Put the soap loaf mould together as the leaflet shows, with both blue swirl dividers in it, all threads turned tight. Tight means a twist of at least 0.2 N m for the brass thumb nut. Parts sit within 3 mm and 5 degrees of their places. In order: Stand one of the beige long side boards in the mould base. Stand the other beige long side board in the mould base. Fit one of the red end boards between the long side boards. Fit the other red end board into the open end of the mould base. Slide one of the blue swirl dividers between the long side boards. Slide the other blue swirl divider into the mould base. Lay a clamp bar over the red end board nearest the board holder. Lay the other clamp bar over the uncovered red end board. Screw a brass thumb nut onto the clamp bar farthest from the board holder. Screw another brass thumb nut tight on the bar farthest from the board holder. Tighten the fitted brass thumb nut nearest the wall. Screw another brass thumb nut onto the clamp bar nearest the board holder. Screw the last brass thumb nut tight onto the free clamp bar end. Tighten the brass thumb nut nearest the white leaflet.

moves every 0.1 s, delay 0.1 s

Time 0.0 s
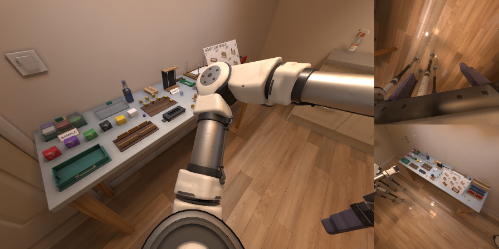C544 R579575260501600500600499491110e521540325

hold
R500498500
R500493500e500493500
R500486500e500485500
R500479500e500479500
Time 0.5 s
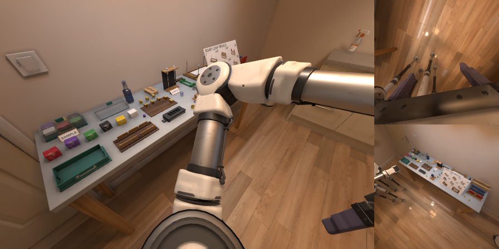C544 R579574259501600500600499491110e521541325

R500474500e500477499
R500474500e500477499
R500477500e500478500
R500478500e500478500
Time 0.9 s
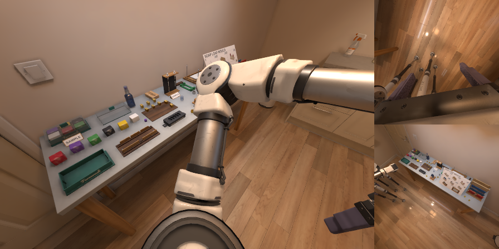C544 R579573260501600500600499491110e521539325

R500478500e500478500
R500479500e500479500
R500480500e500479500
R500480500e500479500
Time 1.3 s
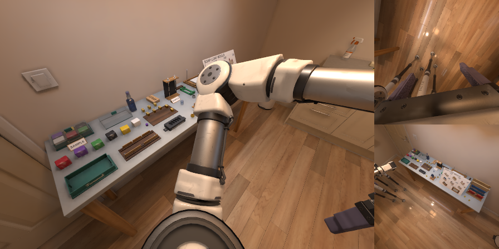C544 R579573260501600500600499491110e521540325

R500479500e500479500
R500480500e500480500
R500482500e500481500
R500486500e500483501
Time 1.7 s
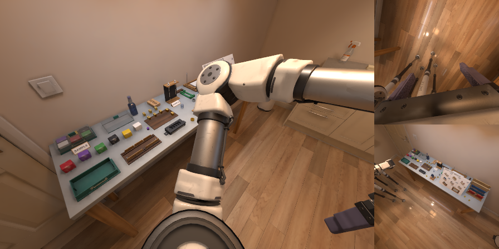C544 R579573260501600500600499491110e521540325

R500492500e500488502
hold
hold
hold
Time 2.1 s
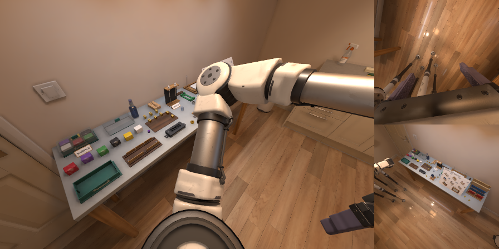C544 R579575260501600500600499491110e521540326

hold
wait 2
B501498501
B503496502
B504494503
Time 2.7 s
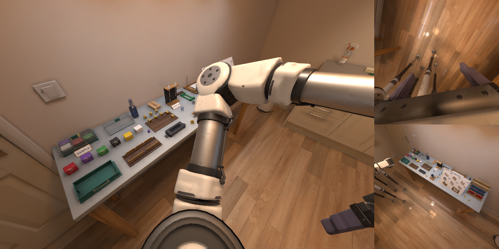C544 R579575260501600500600499491110e521540325

B506492504
B507490505
B508488506
B509486507
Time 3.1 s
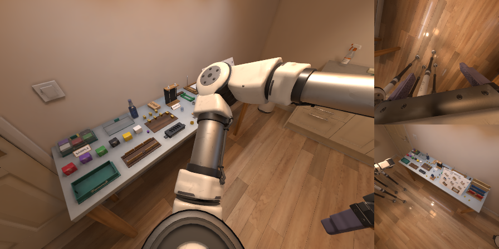C544 R579575260501600500600499491110e521540326

B511485507
B512483508
B513481509
B514479511
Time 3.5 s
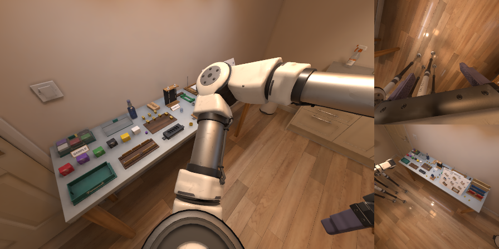C544 R579575260501600500600499491110e521540325

B516478511
B517476512
B518474513
B519473514
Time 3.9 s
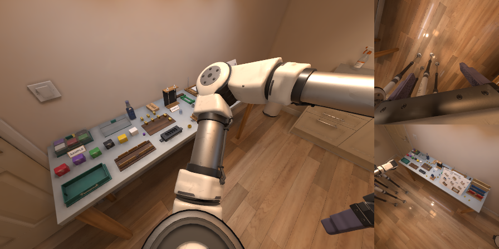C544 R579575260501600500600499491110e521540325

B520471514
B521470515
B522468516
B523467517
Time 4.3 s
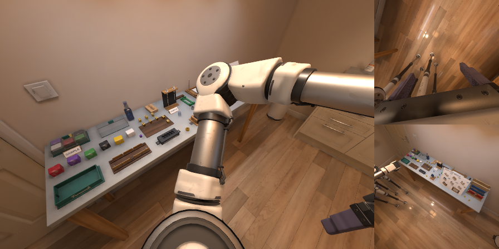C544 R579575260501600500600499491110e521540325

B524465517
B526464518
B527463518
B527462519
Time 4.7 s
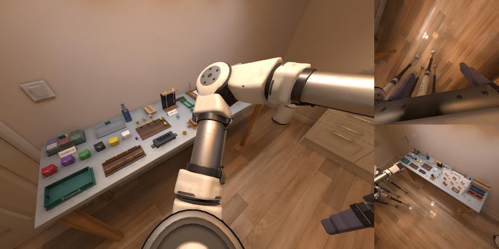C544 R579575260501600500600499491110e521540326

B527461520
B528459520
B530458520
B531457521
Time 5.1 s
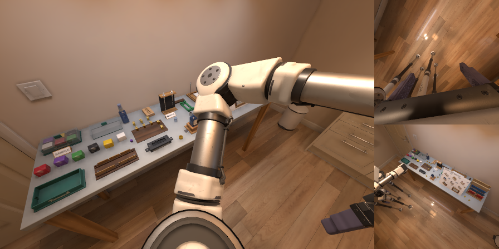C544 R579575260501600500600499491110e521540326

B531457522
B531456522
B531456522
B532455523
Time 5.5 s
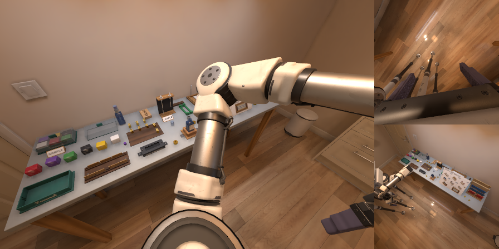C544 R579575260501600500600499491110e521540325

B533454523
B533453523
B533453523
B534453524
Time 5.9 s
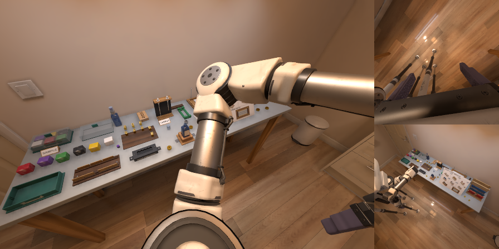C544 R579575260501600500600499491110e522540327

B534453524
B534452524
B534452524
B534452524
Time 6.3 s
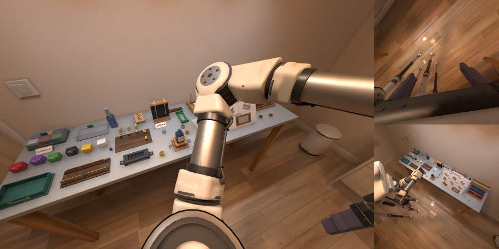C544 R579575259501600500600499491110e521540325

B534452524
B534452524
B534452524
B534453524
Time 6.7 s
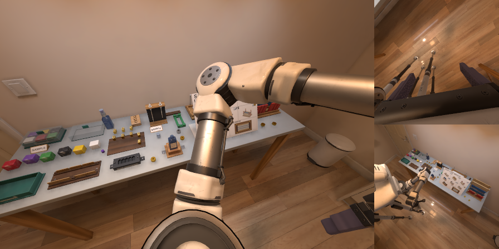C544 R579575260501600500600499491110e522540327

B534453523
B534453523
B533454523
B532455523
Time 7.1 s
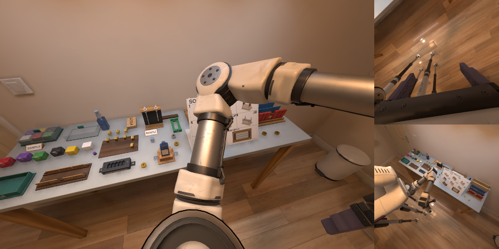C544 R579575260501600500600499491110e521540325

B532455523
B532455522
B531456522
B530457521
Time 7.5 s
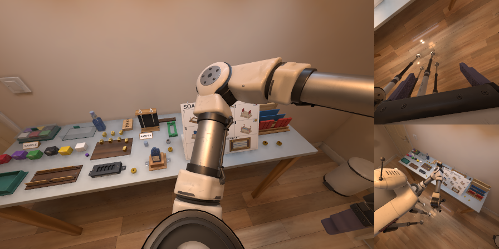C544 R579575260501600500600499491110e521540326

B529458521
B529459520
B529461520
B528462520
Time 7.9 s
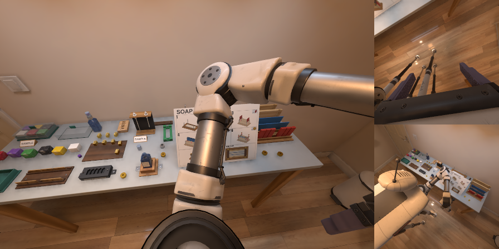C544 R579575260501600500600499491110e521540326

B526462519
B525463518
B525465517
B524466517
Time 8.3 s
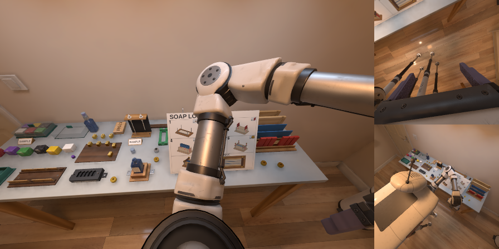C544 R579575260501600500600499491110e521540325

B523467516
B522469516
B521471515
B520472514
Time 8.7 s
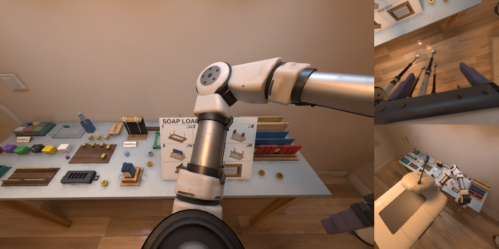C544 R579575260501600500600499491110e521540325

B518473513
B517475512
B516477511
B515479511
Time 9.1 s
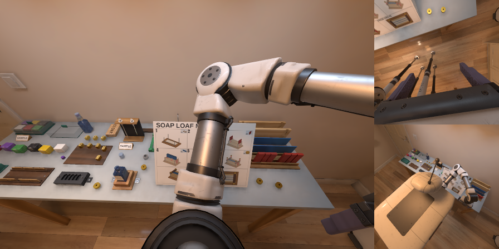C544 R579575260501600500600499491110e521540325

B514480510
B513482509
B511484508
B510486507
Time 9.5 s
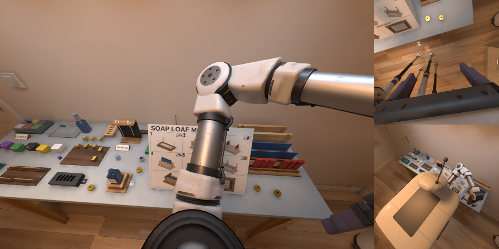C544 R579575260501600500600499491110e521540325

B508487506
B507489505
B506491505
B505493504
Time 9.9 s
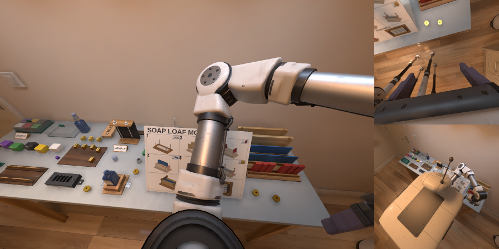C544 R579575259501600500600499491110e521540325

B504495503
hold
hold
hold
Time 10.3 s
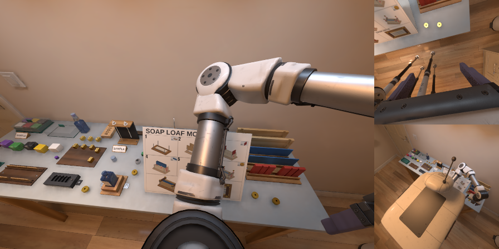C544 R579575259501600500600499491110e521540325

R504505511500496500500
R510512525500492500500
R515520539500487500500
R518524547500483500500
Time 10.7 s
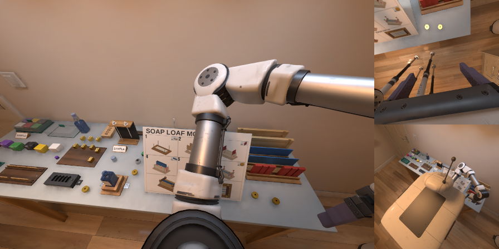C544 R580576263501600500600499494110e519542327

R520526552500479500500
R521526554500477500500
R521527554501476500500
R521527554501476500500
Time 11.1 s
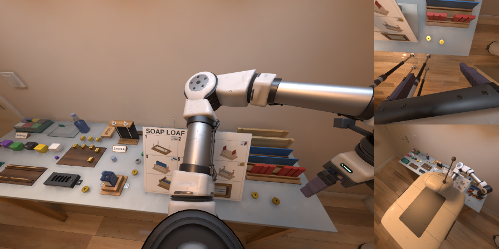C544 R587586282500600500598500520110e512548330

R520527554501476500500
R521527554500475500500
R521527554501474500500
R522526554501474500500
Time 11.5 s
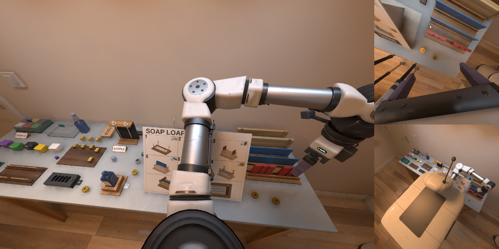C544 R597598308500600499583501556110e511553332

R522525555501475499500
R522524555501475499460
R522523555501475500460
R522521556501476500460
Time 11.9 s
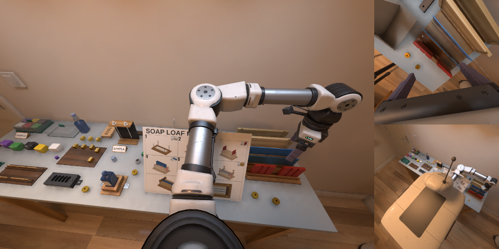C544 R606609331500600500557500582110e516557333

R523519557501477500500
R523518555501478500460
R520521547501481499460
R516524537501485499461
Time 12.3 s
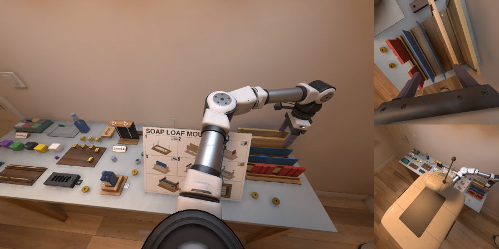C544 R615617354499600499526501596075e528563332

R510525522501489499500
R505523510501493500500
R503515502
hold
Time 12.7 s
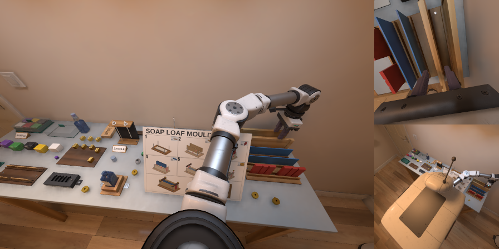C544 R619626365500600499510501599039e536570330

hold
hold
hold
Re500494499
